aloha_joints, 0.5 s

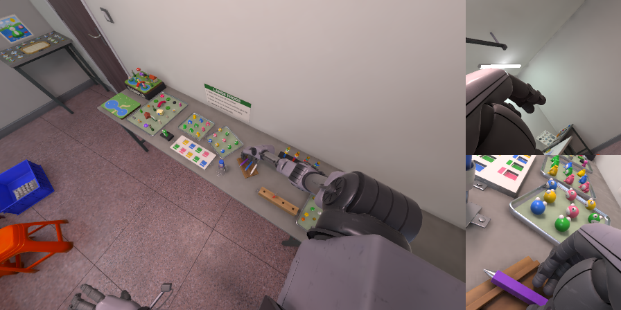R joints 4 31 51 64 -28 -28, 404 -532 28, 3 15 -99, 98 -20 0, 19, tips 15 30 125, 22 64 126, 5 64 126, -11 40 66, -27 38 59. L joints -26 8 136 136 32 -134, 443 257 384, 75 26 -61, -59 -17 -79, 96, tips 15 12 123, 26 -105 124, 5 -106 125, -16 -106 122, -40 -102 103. Torso joints 666. Base. Camera 197 -55 983, 28 -42 -87, -83 -55 0
[-0.448, 0.144, 2.376, 2.372, 0.550, -2.338, 1.00, 0.015, 0.012, 0.123, 0.026, -0.105, 0.124, 0.005, -0.106, 0.125, -0.016, -0.106, 0.122, -0.040, -0.102, 0.103, 0.072, 0.534, 0.891, 1.115, -0.488, -0.491, 0.20, 0.015, 0.030, 0.125, 0.022, 0.064, 0.126, 0.005, 0.064, 0.126, -0.011, 0.040, 0.066, -0.027, 0.038, 0.059, 0.666, 0.000, 0.000, 0.000]

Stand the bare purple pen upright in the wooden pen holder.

[-0.448, 0.145, 2.376, 2.373, 0.550, -2.338, 1.00, 0.015, 0.012, 0.123, 0.026, -0.105, 0.124, 0.005, -0.106, 0.125, -0.016, -0.106, 0.122, -0.040, -0.102, 0.103, 0.086, 0.528, 0.867, 1.120, -0.490, -0.508, 0.17, 0.015, 0.032, 0.125, 0.022, 0.061, 0.126, 0.005, 0.062, 0.126, -0.012, 0.040, 0.065, -0.027, 0.037, 0.059, 0.666, 0.000, 0.000, 0.000]
